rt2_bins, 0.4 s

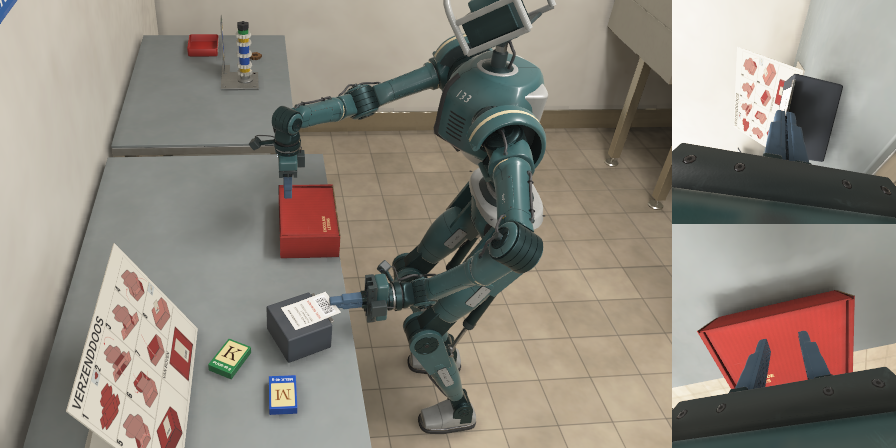R 552 38 931, -1 -1 -100, 1 -100 1, 36. L 456 422 879, 100 7 -4, -4 -1 -100, 1. Base. Camera 598 1548 1985, -9 -79 -61, -100 8 4

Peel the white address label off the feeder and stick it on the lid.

0 128 128 128 128 128 128 172 128 128 128 128 128 128 243 128 128 128
